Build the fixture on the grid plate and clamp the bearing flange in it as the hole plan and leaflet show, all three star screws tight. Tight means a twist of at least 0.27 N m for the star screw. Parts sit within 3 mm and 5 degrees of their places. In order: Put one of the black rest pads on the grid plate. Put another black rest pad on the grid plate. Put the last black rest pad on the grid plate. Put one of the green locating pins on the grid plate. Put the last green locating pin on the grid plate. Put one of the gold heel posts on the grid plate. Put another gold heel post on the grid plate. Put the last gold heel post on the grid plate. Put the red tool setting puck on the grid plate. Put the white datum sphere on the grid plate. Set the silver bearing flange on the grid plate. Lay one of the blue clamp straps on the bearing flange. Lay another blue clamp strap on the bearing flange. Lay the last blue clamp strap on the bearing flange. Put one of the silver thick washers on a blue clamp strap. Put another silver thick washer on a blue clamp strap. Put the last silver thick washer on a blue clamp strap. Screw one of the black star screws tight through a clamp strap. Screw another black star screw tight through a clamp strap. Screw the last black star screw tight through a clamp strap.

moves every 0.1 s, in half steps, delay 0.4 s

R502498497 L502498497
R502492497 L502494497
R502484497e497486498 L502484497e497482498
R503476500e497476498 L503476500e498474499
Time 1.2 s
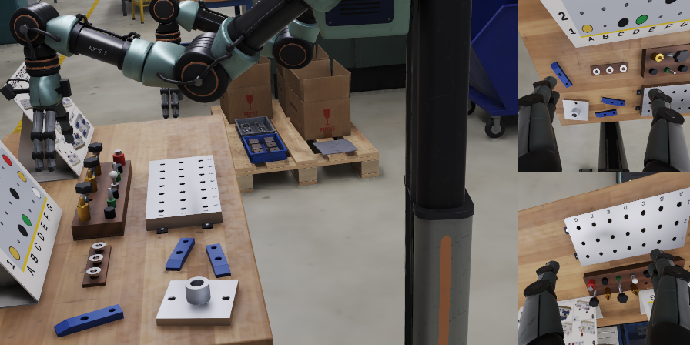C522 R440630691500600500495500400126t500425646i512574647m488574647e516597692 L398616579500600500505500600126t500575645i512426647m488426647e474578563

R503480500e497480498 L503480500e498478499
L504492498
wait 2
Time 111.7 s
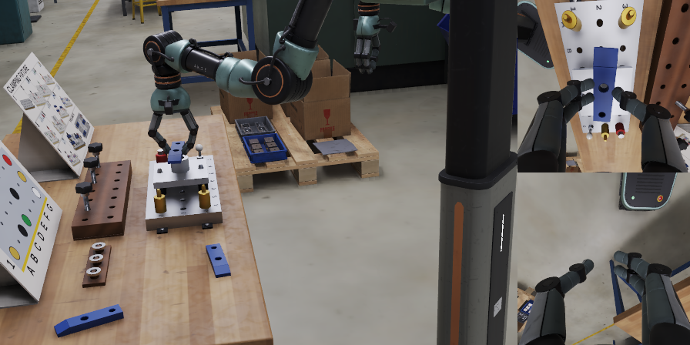C522 R570635774500600500446500416029t500477645i512522646m488522646e642587742 L441647666501600500400501497024t500520645i512479646m488479646e505597620

L497522574
L497526559502496501500
L498528534t500478491m500519493
L499522514
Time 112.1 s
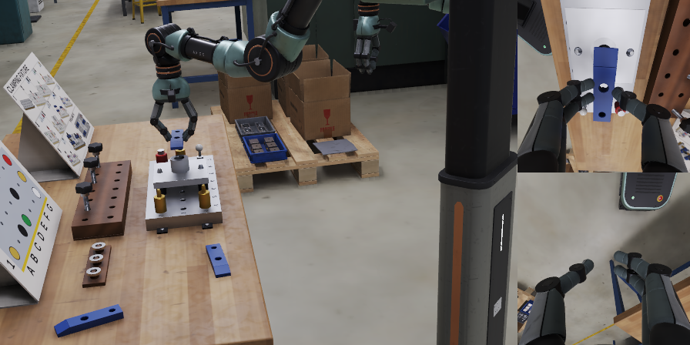C522 R570635774500600500446500416029t500477645i512522646m488522646e642587742 L439650691501600500401501490024t500520645i512479646m488479646e501589639

L500512503
hold
hold
hold
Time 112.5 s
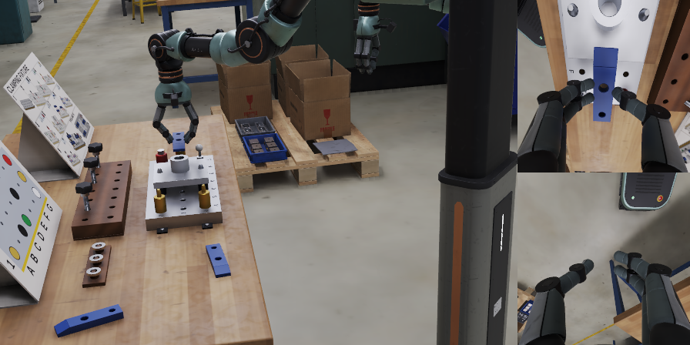C522 R570635774500600499446499416029t500477645i512522646m488522646e643587742 L439656698501600499401501489024t500520645i512479646m488479646e498583647

hold
hold
L501496496
L501496493
hold
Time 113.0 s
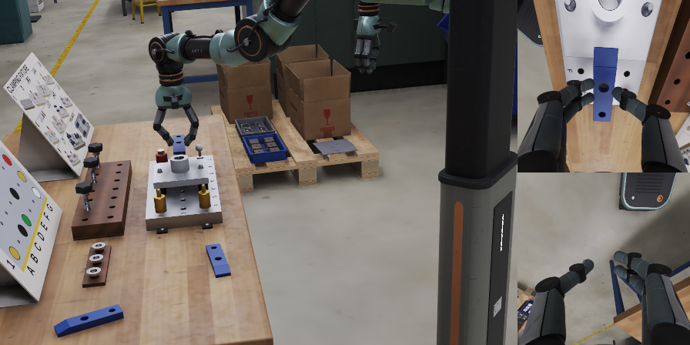C522 R570635774500600499446500416029t500477645i512522646m488522646e643587742 L439656698501600500401501489024t500521645i512479646m488479646e498583647

hold
hold
L501498498
L502502501
L502506501
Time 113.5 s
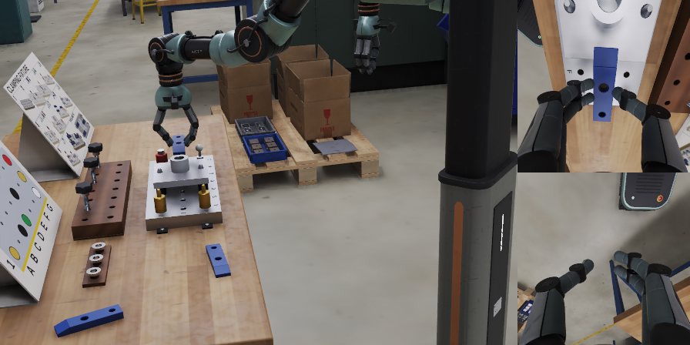C522 R570635774500600500446500416029t500477645i512522646m488522646e643587742 L439656698501600500401501489024t500521645i512479646m488479646e498583646

L501510498
L502512497
L501512496
L501512496
L500510497
